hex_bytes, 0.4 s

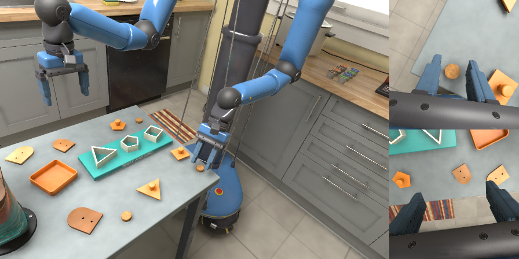R -299 409 604, 0 100 -6, -67 -4 -74, 94. L 116 570 560, -24 86 -44, -88 0 48, 40. Camera 610, 10 61 78, 99 -16 0

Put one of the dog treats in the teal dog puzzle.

8008008008008008000007AC7FF895800800800A65
